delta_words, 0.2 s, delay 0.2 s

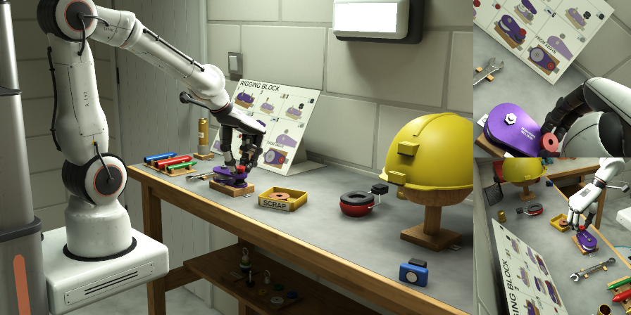R 4 451 1556, 0 100 0, 75 1 66, 21, tips 21 47 176, 34 88 178, 9 89 177, -14 60 80, -31 60 72. Base. Camera 533, 0 26 96, 100 1 0

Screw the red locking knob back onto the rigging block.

R away 1 cw 16 close 15t501514496i498492498m500494497r500500500l501500500 B500500500
